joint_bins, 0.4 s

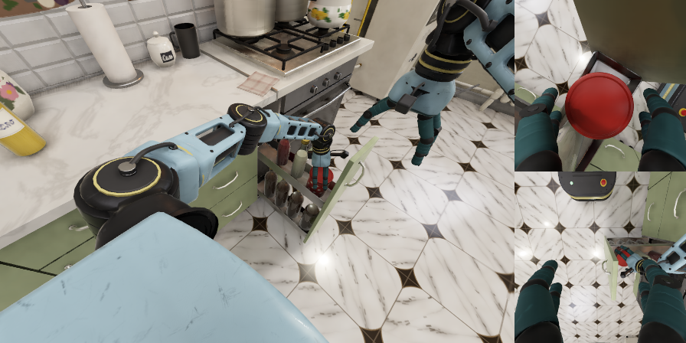R joints 109 -20 -88 29 -78 103 141, 516 95 953, 0 0 -100, 0 100 0, 112, tips 19 -66 131, 19 66 131, -19 66 131, -19 -66 131. L joints 73 27 -100 44 -76 55 -138, 620 231 606, 13 -22 -97, -86 -50 0, 112, tips 19 67 131, 19 -66 131, -19 -66 131, -19 66 131. Torso joints 532. Camera 106 57 1226, 42 46 -79, 74 -68 0

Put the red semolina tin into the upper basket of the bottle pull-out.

128 128 128 128 128 128 128 255 128 128 128 128 128 128 128 128 128 128 128 128 154 148 129 165 123 147 149 255 128 128 128 128 128 128 128 128 128 128 128 128 128
